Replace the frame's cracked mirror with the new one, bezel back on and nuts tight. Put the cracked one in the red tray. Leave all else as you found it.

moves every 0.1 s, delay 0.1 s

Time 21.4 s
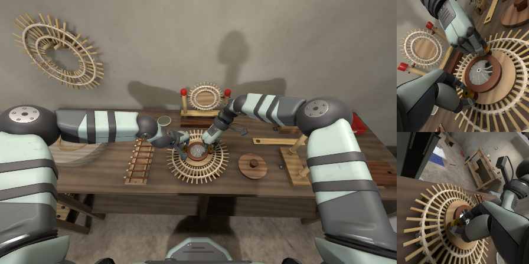C550 R514642345500600501419500441008t521525604i513554605m505538553r492535548e563559306 L485643346500600500459500409011t513478604i514447605m506463554r492465548e420559302 E500550

Lt502489497i501510497
Rt495521492i504478491 L500498499500498500500t502490498i501508498
Lt502487497i501510497
L501499499t503485496i502513496
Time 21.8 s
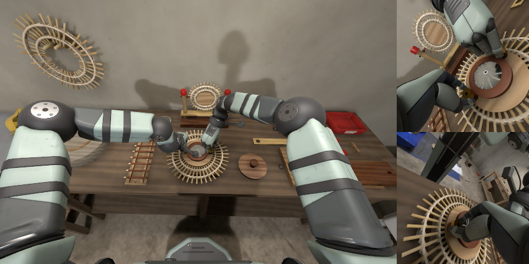C550 R514642344501600501436501423008t520525604i513554605m505538553r492536547e554559307 L485643346500600500482500402012t513479604i513447605m506462552r492464547e426559304 E500550

Lt503483495i502515495
R501499498t496522492r500501500 Lt503481494i503517494
Lt503479493i503519493
R501499497 Lt503481494i502517494
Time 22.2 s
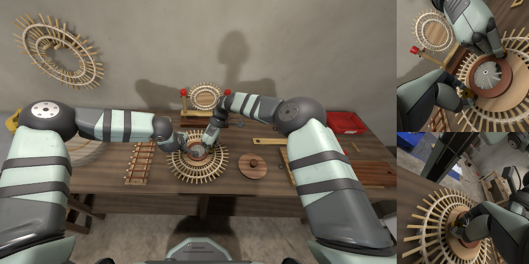C550 R514642344501600501436501423008t518525604i513554605m505538553r492536547e554559307 L485643346500600500482500402011t513478604i513447605m506462552r492464547e426559304 E500550

Lt503479493i502519492
Lt503478493i502520492
Rt497522492i504477491 Lt503478492
Rt499512497i502488497 Lt502489497i502510497
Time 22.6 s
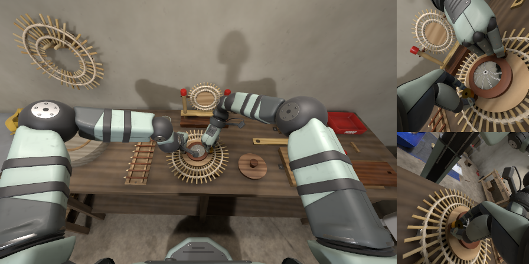C550 R514642344501600501436501423009t515524605i513554605m505538553r492537547e554559307 L485643346500600500482500402011t513478604i513448605m506462552r492464547e426559304 E500550

Rt501500500i499500500 L500499499500501500500t501500500i501500500
R500500498500501500500i499501500 Lt500501500i500499500
R500500499500502500500t502500500i499501500 L500499499500501500500
R500500499500502500500t502500500 L500499499500502500500t501500500i499499500
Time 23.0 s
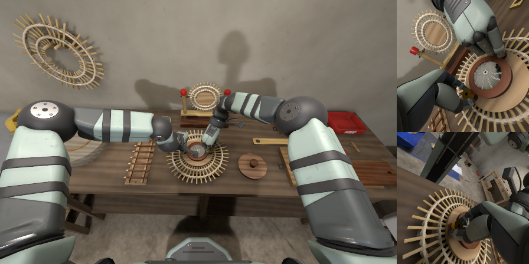C550 R514642344501600501436501423012t514522605i513555606m505538553r492537547e554559307 L485643346500600500481500402013t513480605i513446605m506462552r492464547e426559304 E500550

R501500499500502500500i499501500 Lt500501500i500499500
R501499498500511500500t501496499i500505499 L500499498500513500500t500504500i500495500e493494496
R500499498500526500500t499493499i500507499m500500502r500499504 L501500498500533500500t500505500i500494500m500500502r500501504e483486490
R500499499500537501500t498494499i500505499m500498506 L501499498500548500500t500503500m500502506r500502505
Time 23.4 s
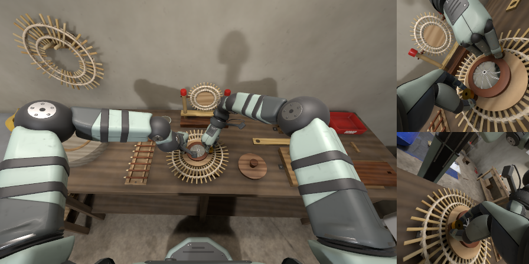C550 R514642344501600500427501432015t516520605i513558605m505538553r492537547e561558306 L485642346500600500467500405017t513482605i513443605m506462552r492464547e422556302 E500550

R500499499500542501500t498497500i500502500m500498507r500499504e548506493 L500498499500554499500t500500499m500501506r500502506
R500499499500544500500t498500500m500499506r500499504 L500499499500556499500t500499500m500500505r500501505
R501499499501544500500t499501500m500501504r500499504 L500500499500557499500t500499500m500500505
R501499500501543500500m500501503 L501500499500557499500
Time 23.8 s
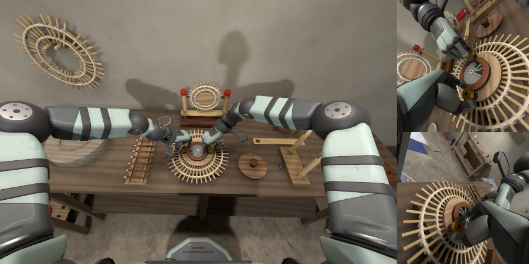C550 R514642344501600500401501486020t513516604i513562605m505536560r492535552e580560303 L486642346500600500410500456020t513484604i512439605m506463559r492466554e417556300 E500550

R501499499501543501500r500499502 L501500498500557499500
R500499499500544501500 L500500498499556499500
R500499499500544500500e508505497 L500500498499556500500
R500499500501544500500 L500500497500556500500
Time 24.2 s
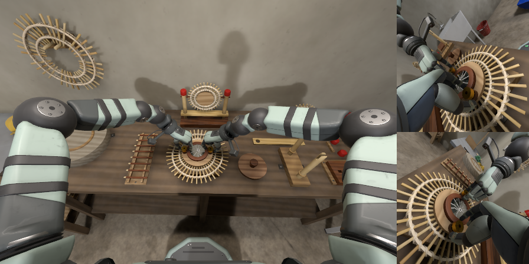C550 R514642344500600500409500540020t513516604i513562605m505537562r492534555e587561299 L485642346500600500403500526020t513483604i513439605m506464562r492466555e428557305 E500550

R500500500501543500500 L500500497500555499500
R499499500501543500500 L499500497500556499500
R499499500500543500500 L498500498500556500500i500499500
R499499499501536500500 L499500498500545500500
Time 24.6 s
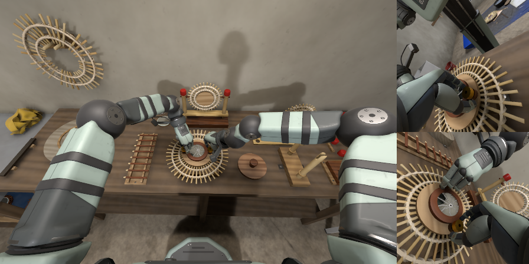C550 R514642344500600500457500590020t513516604i513562605m505537562r492534555e579559302 L485642346500600501463500593019t513483604i513439605m506464562r492466555e457565308 E500550

R499498499501519500500 L499499498499524500500
hold
R500499499500501500500
hold
